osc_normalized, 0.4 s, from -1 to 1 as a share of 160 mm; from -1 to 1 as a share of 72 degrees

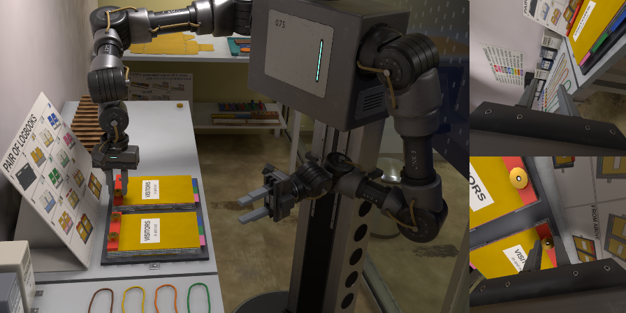R 513 -223 906, 0 0 -100, 78 -62 0, 24. L 365 113 969, 99 -6 -10, -10 1 -100, 40. Base. Camera 1024 861 1616, -57 -68 -46, -78 62 5

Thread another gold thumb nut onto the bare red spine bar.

[0.000, 0.000, 0.000, 0.000, -0.001, -0.655, 0.78, 0.000, 0.000, 0.000, 0.000, 0.000, 0.000, 0.27, 0.000, 0.000, 0.000]
